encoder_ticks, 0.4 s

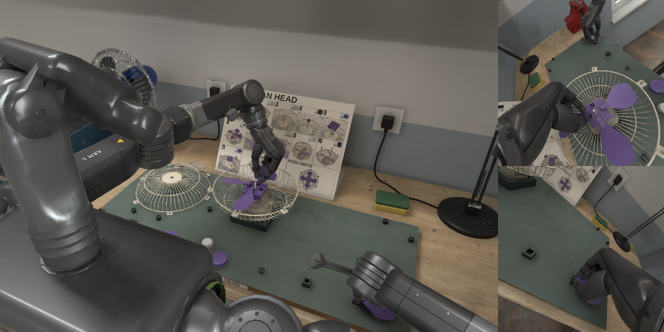R joints 108 85 -130 136 35 -54 72, 365 -318 46, 5 0 -100, 100 -1 5, 0, tips 15 35 124, 16 56 125, 6 44 73, -9 40 65, -21 39 58. L joints 93 -8 -97 14 128 -91 -69, 566 -7 146, -17 18 -97, 10 98 16, 0, tips 15 -36 124, 16 -56 125, 6 -45 63, -10 -43 56, -22 -42 51. Torso joints 347. Base. Camera -187 -304 714, 76 34 -55, 40 -92 -1
3272,3013,571,3594,2441,1436,2865,0,15,35,124,16,56,125,6,44,73,-9,40,65,-21,39,58,3112,1957,942,2205,3499,1008,1264,0,15,-36,124,16,-56,125,6,-45,63,-10,-43,56,-22,-42,51,347,0,0,2048

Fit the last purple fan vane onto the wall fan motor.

3272,3015,571,3594,2441,1437,2863,0,16,48,120,18,43,121,6,44,69,-10,40,61,-21,39,55,3128,2061,924,2410,3522,1107,1364,0,17,-50,119,19,-41,119,6,-45,63,-10,-42,57,-22,-42,51,347,0,0,2048
